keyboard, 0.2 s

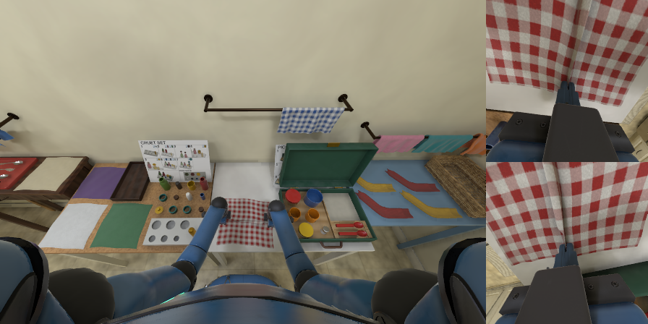R 156 947 303, 0 100 0, 8 0 100, 2. L -111 947 318, 0 100 0, -3 0 -100, 2. Base. Head 0 50. Camera 961, 0 78 62, 100 0 0

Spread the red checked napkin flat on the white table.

R> r11 z2 L> r13 e1 x1
